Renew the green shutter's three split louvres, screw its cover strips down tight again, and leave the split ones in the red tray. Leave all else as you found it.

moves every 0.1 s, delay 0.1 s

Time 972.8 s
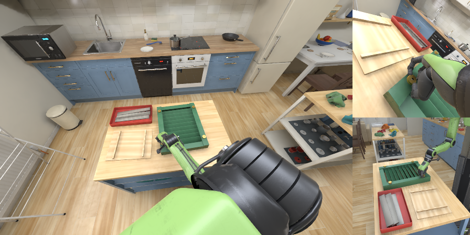C552 R478687343500600500448500585004t506534606i529560608m507544571r490541564e535632265 E465552

Rt506502498
Rt508502498i495498498
Rt509502498i494497498
Rt510501498i493497498
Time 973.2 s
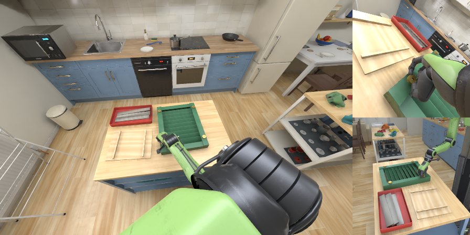C552 R478687343500600500447500585006t508533607i526563608m507544571r490541564e535632265 E465552

Rt510502497i494495497
Rt510502497i496494497
hold
Rt505498499i498500499
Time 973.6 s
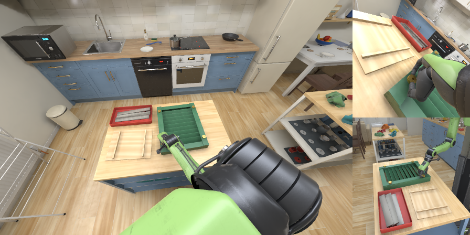C552 R478687343500600500447500585010t515531607i518566609m507544571r490541564e535632264 E465552

Rt504496499i499503499
Rt502497499
Rt496498500i505502500
Rt489501500i510499500
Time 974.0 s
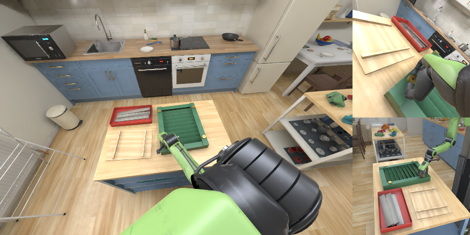C552 R478687343500600500447500585015t519527606i517568608m507544571r490541564e536632265 E465552

Rt486503500i513496500
Rt489504500i509495500
Rt496505500i503494499
Rt502506500i498493499
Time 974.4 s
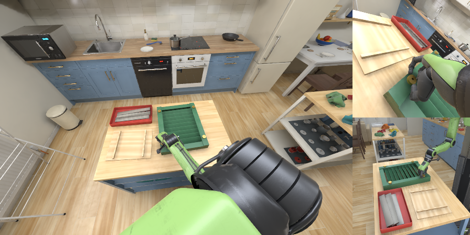C552 R478687343500600500448500585010t504530606i531564608m507544571r490541564e535632265 E465552

Rt505507499i496493498
Rt505505499i496495499
Rt505504499
Rt506503498i496496498
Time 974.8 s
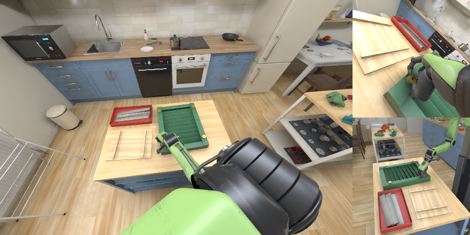C552 R478687343500600500448500585005t506533607i529561608m507544571r490541564e536632265 E465552

Rt507503498i495497498
Rt509503498i494497498
Rt509502498i493497498
Rt509502497i494496497
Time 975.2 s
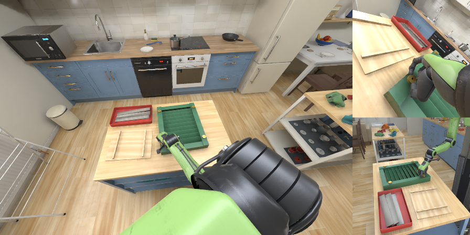C552 R478687343500600500448500585007t510532607i525564609m507544571r490541564e535632265 E465552

Rt508503497i495495497
Rt508503497
Rt506503498i499494498
Rt504500498i499498498
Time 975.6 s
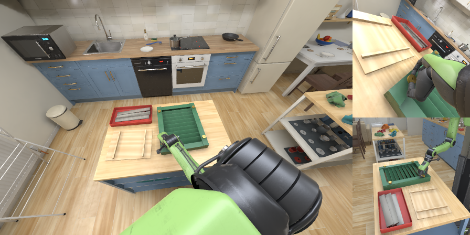C552 R478687343500600500447500585010t516530607i518566609m507544571r490541564e535632264 E465552

Rt503497499i499503499
Rt503497499i499504499
hold
Rt500499500i500501500
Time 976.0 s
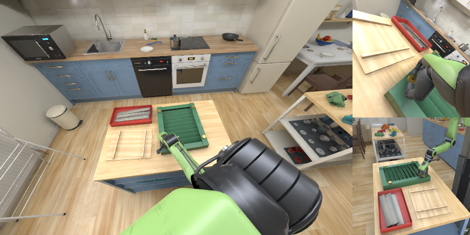C552 R478687343500600500447500585015t519527606i517569608m507544571r490541564e535632265 E465552

Ri501500500
Rt499500500
Rt500499500i499500500m500500501
Rt498498501i499500500m500499503r500499502
hold
R500499500t498495500i499504500
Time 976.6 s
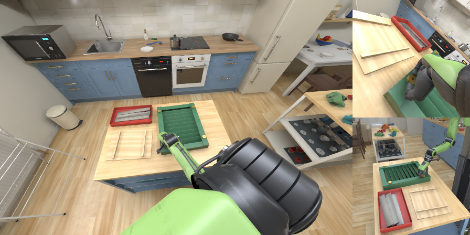C552 R478687343500600500448500585016t518525606i517569608m507544573r490541565e536632265 E465552

R500495500
R500489500
R500483500
R500478498t500497501i500504500
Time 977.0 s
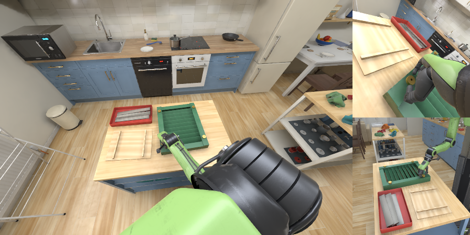C552 R478684343500600500448500585023t516521606i516573608m507543574r490540566e536632265 E465552

R502466491t499490508i499512510
R505454482500499500500t499486515i499516517
R506449477499498500500t499477516i499524514
R505450477t501477509i500519505
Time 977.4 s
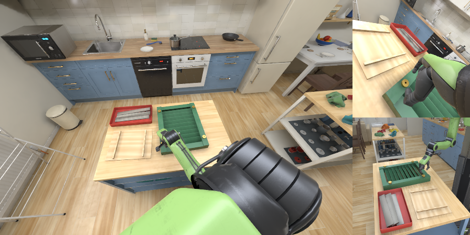C552 R479668338500600500447500585043t516509618i515589622m507543574r490540566e538632260 E465552

R504459481499499500500t500484502i500512499
R503469486499499500500t499492499
R501483492
hold
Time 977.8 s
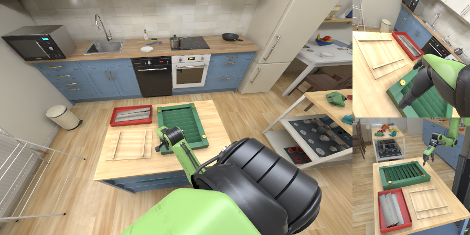C552 R481652331499600500446500584071t515488623i515605623m507543574r490540566e537632259 E465552

R499499500500500500500
hold
R500500500
hold
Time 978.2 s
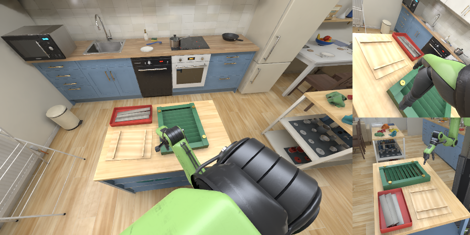C552 R481652331499600499445500584072t515488623i515605623m507543574r490540566e537632259 E465552

hold
hold
hold
hold
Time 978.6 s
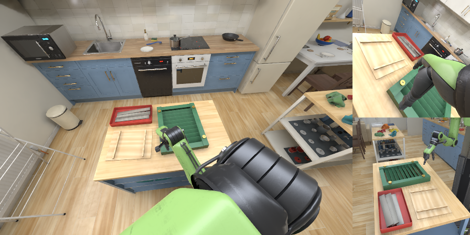C552 R481652331499600499445500584072t515488623i515605623m507543574r490540566e537632259 E465552

hold
hold
hold
hold
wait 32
done
